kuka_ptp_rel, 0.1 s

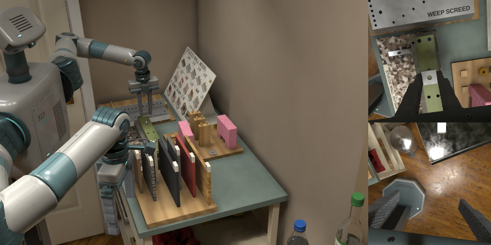R joints 109 59 -88 130 -71 97 -108, 439 -281 380, 0 0 -100, 0 -100 0, 128. L joints 100 118 -111 123 -101 82 -55, 236 628 149, -1 0 -100, 88 48 -1, 31. Torso joints 837. Base. Camera 785 -1100 1146, -18 84 -51, 98 19 -4

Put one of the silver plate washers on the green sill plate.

L: PTP_REL {A1 -0.13, A2 -0.03, A3 -0.07, A4 -0.01, A5 -0.05, A6 -0.19, A7 0.04}
L: GRIP(0.1)
